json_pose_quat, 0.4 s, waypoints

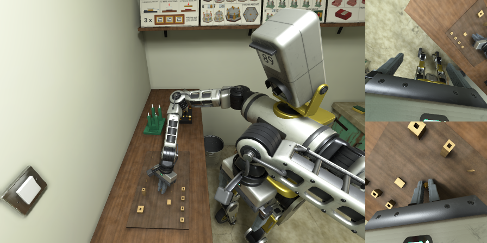R 484 -199 27, 32 13 -94, 37 -93 -1, 13. L 379 140 378, 0 0 -100, 0 -100 0, 110. Base. Camera 596 275 809, -36 -71 -61, -88 47 -3
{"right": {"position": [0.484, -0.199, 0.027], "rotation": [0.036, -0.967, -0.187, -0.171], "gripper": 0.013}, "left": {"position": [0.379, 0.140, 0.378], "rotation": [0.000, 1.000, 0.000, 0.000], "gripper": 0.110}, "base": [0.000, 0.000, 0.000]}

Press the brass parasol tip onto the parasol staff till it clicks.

{"right": {"position": [0.484, -0.201, 0.043], "gripper": 0.000}}
